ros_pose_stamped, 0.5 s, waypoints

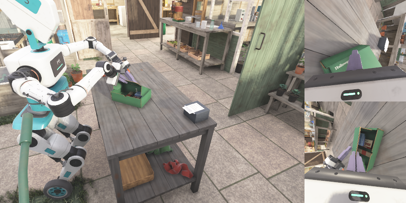R 539 -16 183, 40 64 -65, -34 -55 -76, 2. L 602 135 94, 60 -38 -70, 60 -37 71, 0. Base. Camera 581 -1070 689, 11 84 -54, 99 -13 1
right_pose: {position: {x: 0.5386, y: -0.0155, z: 0.1834}, orientation: {x: -0.874, y: 0.250, z: -0.116, w: 0.401}}
right_gripper: {position: 0.0022}
left_pose: {position: {x: 0.6023, y: 0.1345, z: 0.0938}, orientation: {x: 0.807, y: 0.448, z: 0.184, w: 0.337}}
left_gripper: {position: 0.0000}
base: {forward: 0.0000, left: 0.0000, turn_left: 0.000}

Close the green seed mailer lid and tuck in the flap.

right_pose: {position: {x: 0.5377, y: -0.0179, z: 0.1759}, orientation: {x: -0.766, y: 0.221, z: -0.166, w: 0.580}}
right_gripper: {position: 0.0002}
left_pose: {position: {x: 0.6023, y: 0.1352, z: 0.0902}, orientation: {x: 0.808, y: 0.450, z: 0.184, w: 0.333}}
left_gripper: {position: 0.0002}
base: {forward: -0.0001, left: -0.0001, turn_left: 0.000}
